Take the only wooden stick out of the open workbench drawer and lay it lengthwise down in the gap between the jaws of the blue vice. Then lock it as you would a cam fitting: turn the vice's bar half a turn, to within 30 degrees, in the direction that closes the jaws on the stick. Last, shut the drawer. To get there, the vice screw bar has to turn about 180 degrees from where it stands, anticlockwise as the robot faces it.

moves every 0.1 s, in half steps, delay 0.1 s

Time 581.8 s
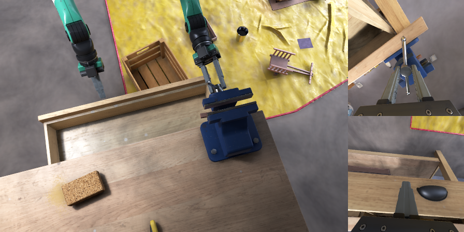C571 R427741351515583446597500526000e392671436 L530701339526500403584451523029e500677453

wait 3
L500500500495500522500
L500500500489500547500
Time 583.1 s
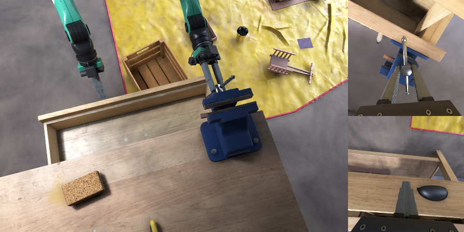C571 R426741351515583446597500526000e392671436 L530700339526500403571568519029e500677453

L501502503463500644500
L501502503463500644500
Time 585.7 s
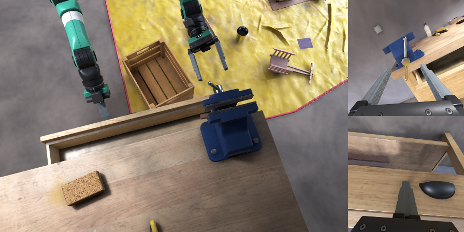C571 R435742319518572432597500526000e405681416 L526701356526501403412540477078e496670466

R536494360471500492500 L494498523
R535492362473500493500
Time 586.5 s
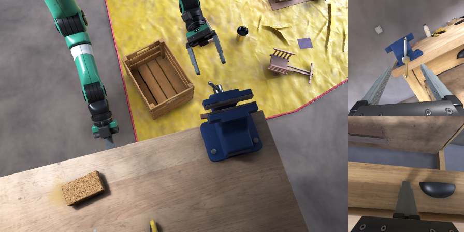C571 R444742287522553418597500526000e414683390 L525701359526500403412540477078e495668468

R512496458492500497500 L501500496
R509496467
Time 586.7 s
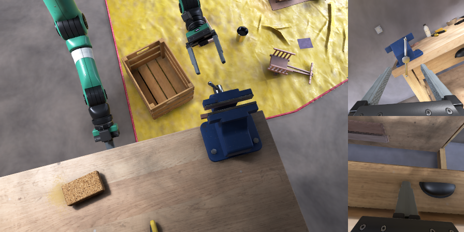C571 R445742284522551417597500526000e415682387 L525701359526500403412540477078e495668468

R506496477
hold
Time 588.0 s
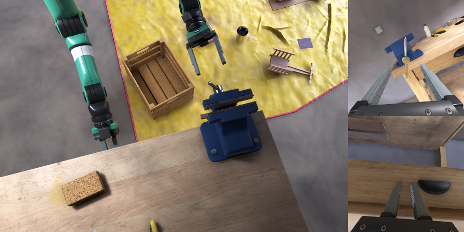C571 R443740290522550416597500526038e411683397 L525701358526500403412540477078e494668468

R478488585500500500535
R482490566 Le508502503
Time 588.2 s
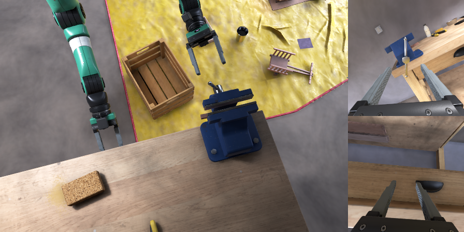C571 R441739298522550416597500526067e409683405 L525701358526500403412540477078e494668468

R489494540
hold
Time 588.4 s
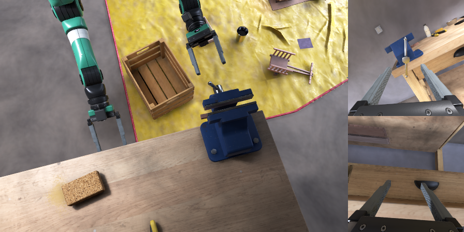C571 R439738303522550416597500526080e407682409 L525701358526500403412540477078e495668468

hold
hold
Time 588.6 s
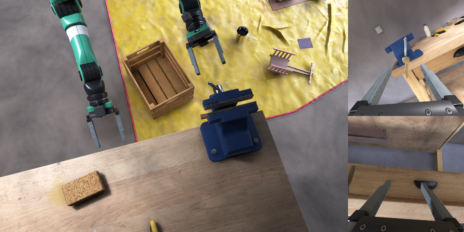C571 R439738305522550416597500526080e407682410 L525701358526500403412540477078e495668468

hold
hold
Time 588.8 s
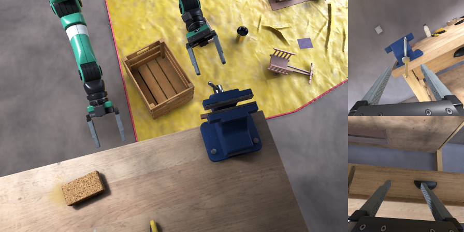C571 R439738305522550416597500526080e407682410 L525701358526500403412540477078e495668468

hold
hold
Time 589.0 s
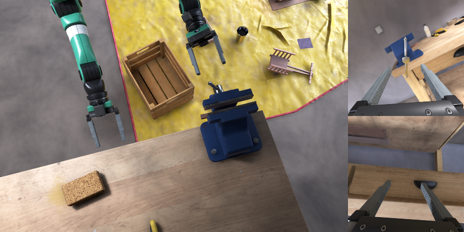C571 R439738305522550416597500526080e407682410 L525701358526500403412540477078e495668468

hold
hold
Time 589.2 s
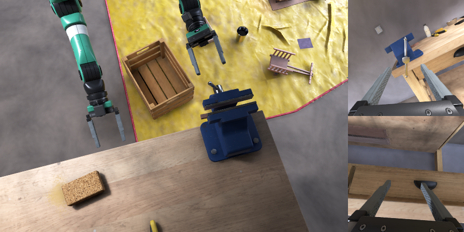C571 R439738305522550416597500526080e407682410 L525701358526500403412540477078e495668468

hold
hold
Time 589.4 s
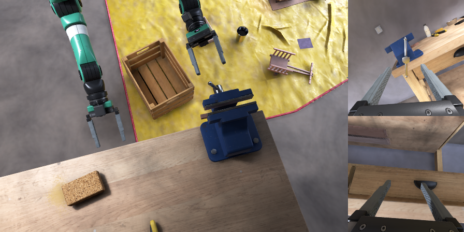C571 R439738305522550416597500526080e407682410 L525701358526500403412540477078e495668468

done
